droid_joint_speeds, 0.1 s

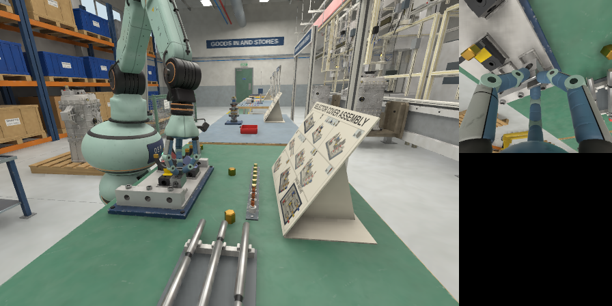R joints 42 34 109 -6 31 23, 328 -347 903, -6 -11 -99, 50 -86 6, 16, tips 0 -18 146, 9 5 143, -16 9 147. Torso joints 305. Base. Camera 543 -886 1120, -14 95 -29, 99 14 -2

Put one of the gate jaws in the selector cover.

[-0.02, 0.00, 0.02, -0.04, -0.04, 0.09, 1.00, 0.000, 0.000, 0.000, 0.000, 0.000, 0.000, 0.000, 0.000, 0.000, 0.000, 0.000, 0.000, 0.00]
